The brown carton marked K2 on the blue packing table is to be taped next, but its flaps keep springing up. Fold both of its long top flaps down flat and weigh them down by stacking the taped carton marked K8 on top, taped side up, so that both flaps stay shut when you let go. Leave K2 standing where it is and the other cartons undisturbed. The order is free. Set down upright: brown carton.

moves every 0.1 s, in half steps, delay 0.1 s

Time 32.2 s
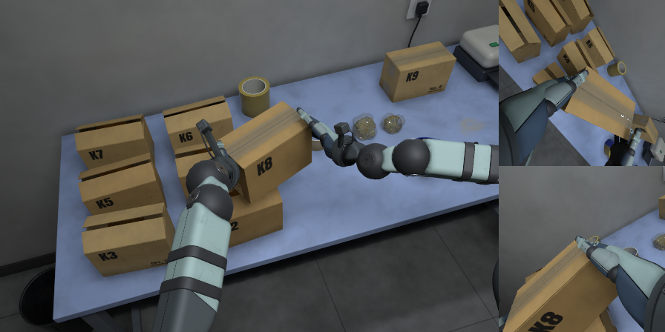C551 R506664400404523518523521595028t558573573i527610591m505618596r482612591e607639352 L481654386570523568554422470028t558426573i527390591m505381595r483389592e466628273

R402508424498526503500 L424504476506540495500r501504503
R425530440498516503500 L453524484506532495500
R456552462498506503500 L487544494506522495500m500518510r501504503
R478554480m500497501r501488508 L512548501m500518511
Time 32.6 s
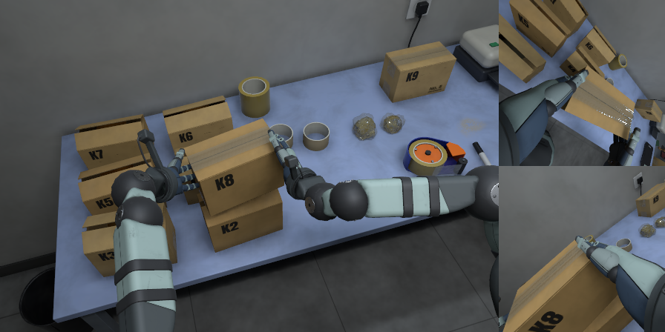C551 R490668390410523537542520589029t558573573i527611590m505618596r482612591e584641343 L463659380582522552547421460029t558426573i527389590m505380595r483389591e461634275

R486544485 L523538502m500519511
R486536485r501487508 L524530500i499502502
R484530484m500498502 L523524499
R484520484i499490507 L522514501
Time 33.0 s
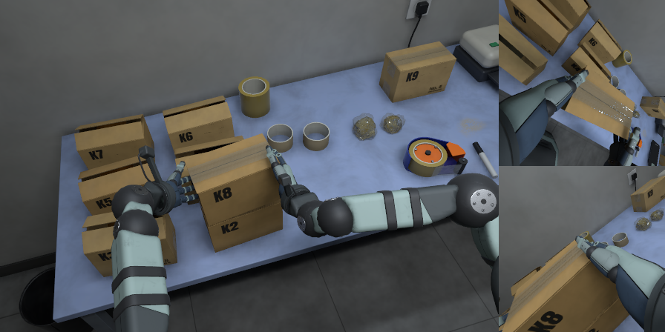C551 R490677390411523539543520588028t558573573i527611590m505618595r482612591e582644344 L463668380583523551547422459028t558426573i527389591m505381595r483389592e458638274

Ri499490507r501487507 Lr500503503
Lm499518511
Lr499502502
Ri498491507m499499501r499488507 L520502502i499500500m498517510r499502501
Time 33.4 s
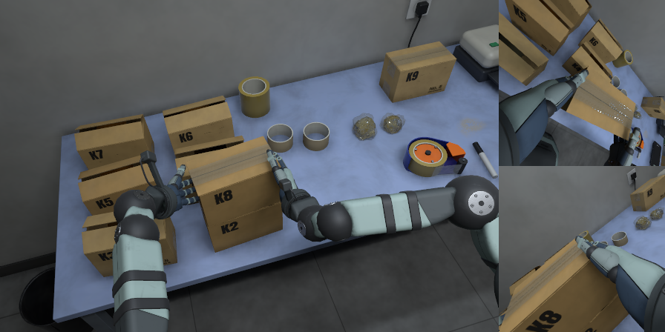C551 R490679389411522539543519588029t558573573i529611590m506618596r484611591e582645344 L463669380583523551548423458027t558426573i527390592m507383596r484390593e458638274

R490504490i498494504m499503498r498493505 L514502500i500496497m497512508r498498498
R500504493i498499501m499507494r497498502 L505502496i501492493m497506505r497493494
R511504498495494504500i498503497m499511489r497503498 L493502493i502491491m497500501r497489489
R524502504i499508492m500511488r496508493 L482500490i502491490m496493495r499489488
